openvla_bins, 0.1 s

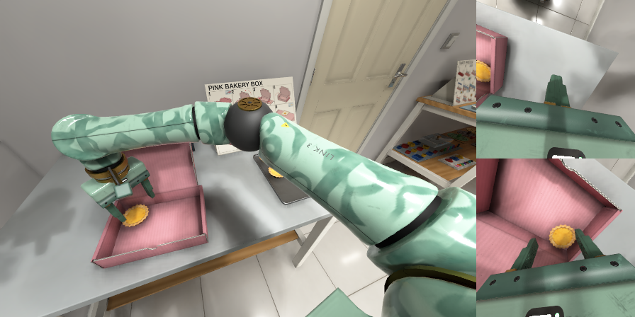R -269 122 420, -1 76 65, -52 55 -65, 73. L -471 187 291, 1 76 64, -92 25 -29, 0. Base. Head -28 40. Camera 453, 0 -77 -64

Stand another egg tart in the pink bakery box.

147 127 125 129 128 128 168 128 128 128 128 128 128 1 128 128 128 128 128
